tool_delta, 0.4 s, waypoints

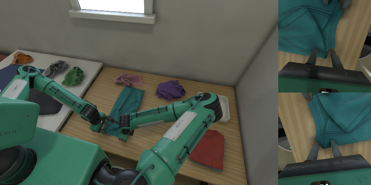R -128 854 367, -14 98 11, 29 -6 95, 39. L -261 852 413, 18 98 1, -29 6 -95, 41. Base. Camera 871, -4 77 64, 100 5 0

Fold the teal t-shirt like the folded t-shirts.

R500500504 L500500504500500500500
